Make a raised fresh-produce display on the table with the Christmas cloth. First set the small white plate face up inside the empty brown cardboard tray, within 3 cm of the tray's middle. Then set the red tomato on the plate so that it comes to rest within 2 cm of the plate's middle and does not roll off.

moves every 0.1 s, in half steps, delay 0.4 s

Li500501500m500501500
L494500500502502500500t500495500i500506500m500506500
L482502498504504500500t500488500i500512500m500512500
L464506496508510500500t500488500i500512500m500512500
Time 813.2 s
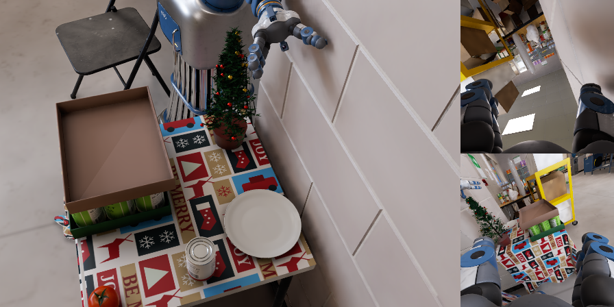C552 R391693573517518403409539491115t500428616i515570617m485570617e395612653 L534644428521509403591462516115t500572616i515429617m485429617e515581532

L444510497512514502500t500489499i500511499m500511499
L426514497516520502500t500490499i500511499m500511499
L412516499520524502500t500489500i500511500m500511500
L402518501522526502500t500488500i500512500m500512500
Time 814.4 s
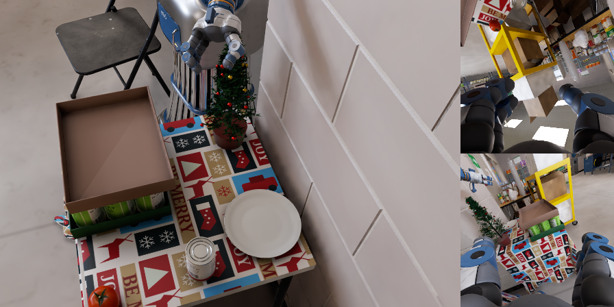C552 R391693573517518403409539491115t500428616i515570617m485570617e395612653 L490651430481542411588467466053t500539616i515463618m485463618e511579537

L444504523514516500500t500498500i500502500m500502500
L458504518512512500500t500497499i500502499m500502499
L460502516510512502500t500492497i500507498m500507498
L460502516508512502500t500498500i500502500m500502500
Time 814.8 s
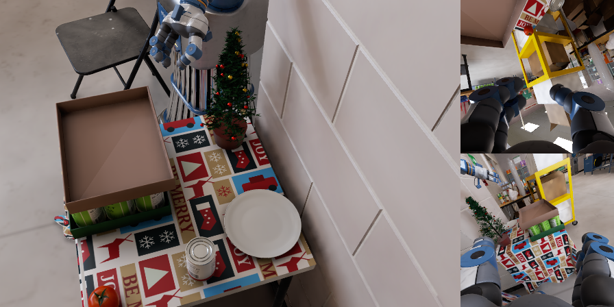C552 R391693573517518403409539491115t500428616i515570617m485570617e395612653 L470654436465555424580475445029t500526616i515475618m485475618e514580536

L466502514508510502500t500498499i500502499m500502499
L472500512508510500500t500494497i500505498m500505498
L474500514508510500500t500501500i500499500m500499500
L474500514508510502500t500496499i500503499m500503499
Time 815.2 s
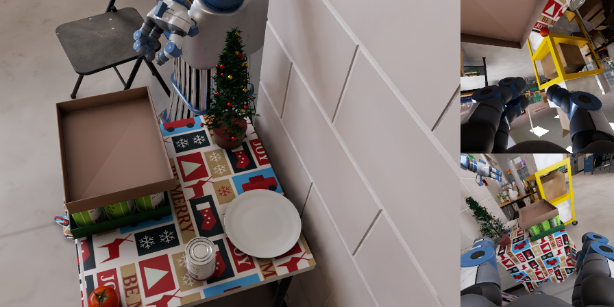C552 R391693573517518403409539491115t500428616i515570617m485570617e395612653 L462654440459560431575480437022t500523615i515478616m485478616e516580535

L474500514506508502500t500495498i500505498m500505498
L476500512506508502500
L484500508504506500500t500505503i500496502m500496502
Lt500507504i500495503m500495503
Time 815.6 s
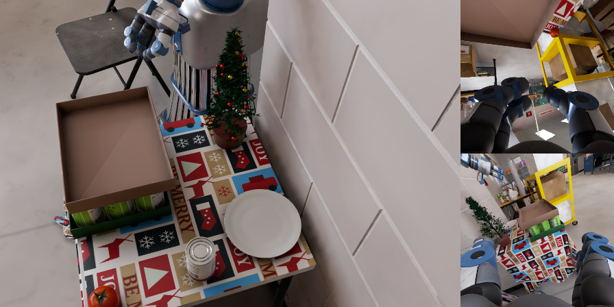C552 R391693573517518403409539491115t500428616i515570617m485570617e395612653 L456655443454564438571484431018t500520613i515480616m485480616e518581532

Lt500506504i500495503m500495503
L500498502
Lt500501500
hold
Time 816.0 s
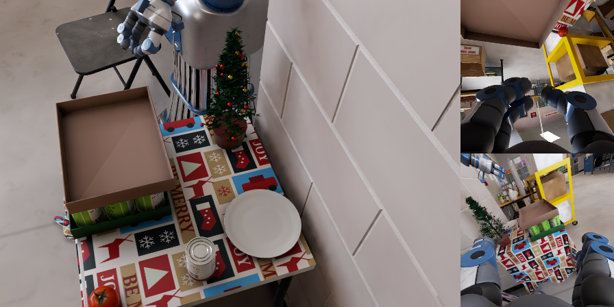C552 R391693573517518403409539491115t500428616i515570617m485570617e395612653 L452655445451566443567487427014t500518613i515482615m485482615e518582531

L502500498
L506506488500496502500
L516516476500492500500
L526526462500488500500
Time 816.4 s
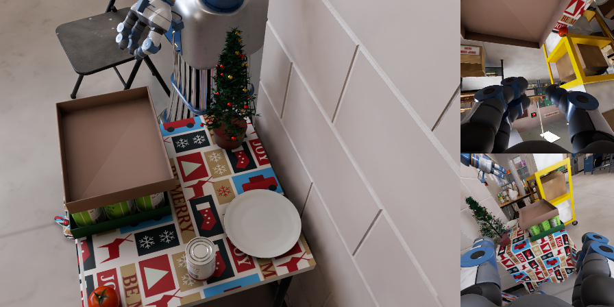C552 R391693573517518403409539491115t500428616i515570617m485570617e395612653 L452655445451566443567486427022t500523616i515478617m485478617e518582531

L533536448500484500500
L543548438498482498500
L549556433496482498500
L555562431496482498500e467526448
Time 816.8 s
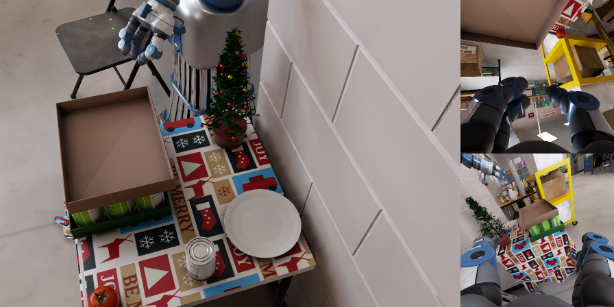C552 R391693573517518403409539491115t500428616i515570617m485570617e395612653 L454657441453566441570487430022t500523616i515478617m485478617e518582529

L561568429496482496500e459530444
L559576431496486494500e451538441
L559578437498490494500e447542443
L557576449500496492500e443544447
